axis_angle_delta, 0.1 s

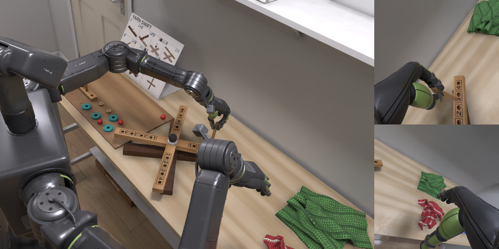R 459 -317 366, 0 0 -100, 100 0 0, 96, tips 15 -12 123, 21 106 124, 4 106 125, -13 107 122, -28 104 102. L 640 49 213, -1 2 -100, -99 14 1, 2, tips 15 -37 124, 24 -52 126, 6 -56 125, -10 -42 56, -22 -41 51. Base. Camera 74 -659 1023, 39 63 -67, 89 -45 9

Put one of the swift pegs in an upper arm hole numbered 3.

right position: 0.0 0.0 0.0
left position: 0.8 -1.2 -0.1; rotation: -0.11 -0.48 -0.87 1.5; gripper: 0.0; thumb: 0.1 -1.1 -0.4; index: -0.1 0.5 -0.2; middle: 0.0 0.6 -0.3; ring: 0.0 0.0 0.0; little: 0.1 0.0 0.0
base: 0.0 0.0 0.0
